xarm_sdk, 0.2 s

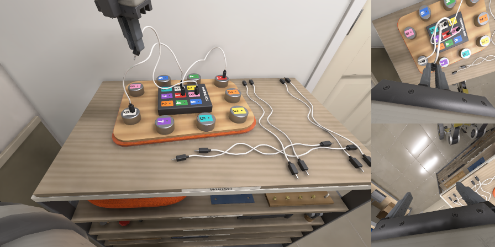R 343 -381 292, 0 0 -100, 0 100 0, 110. L 452 336 279, 20 1 -98, -6 -100 -2, 12. Base. Head 26 43. Camera 114 36 424, 65 32 -69, 44 -90 0
right.set_servo_cartesian([342.5, -381.0, 292.0, 180.0, 0.0, 179.9])
right.set_gripper_position(850)
left.set_servo_cartesian([451.7, 335.7, 279.3, -178.6, -11.4, -3.7])
left.set_gripper_position(92)
base.move(0.0, 0.0, 0.0)
head.move(26.0, 43.5)

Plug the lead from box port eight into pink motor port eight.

right.set_servo_cartesian([342.6, -380.9, 292.0, 180.0, 0.0, 180.0])
left.set_servo_cartesian([495.9, 375.2, 280.9, -178.6, -22.7, -3.2])
left.set_gripper_position(0)
base.move(-0.1, 0.0, 0.0)
